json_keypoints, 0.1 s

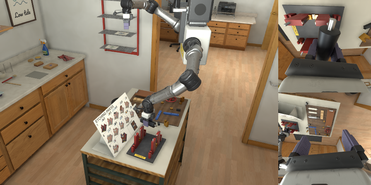R 544 -87 699, 0 0 -100, 0 -100 0, 94. L 345 522 182, 1 -1 -100, -53 -85 0, 40. Base. Camera 345 1841 1195, 4 -86 -50, -100 -5 1
{"right": {"points": [544.0, -87.0, 819.3, 544.0, -29.9, 699.4, 544.0, -143.9, 699.3]}, "left": {"points": [344.0, 523.3, 302.0, 328.8, 496.9, 182.1, 360.3, 547.6, 181.8]}, "base": [0.0, 0.0, 0.000]}

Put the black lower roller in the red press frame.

{"right": {"points": [544.2, -86.6, 819.2, 544.2, -29.6, 699.3, 544.2, -143.6, 699.2]}, "left": {"points": [344.2, 561.1, 285.1, 334.5, 538.1, 165.1, 355.1, 583.4, 165.1]}, "base": [0.1, 0.1, 0.000]}
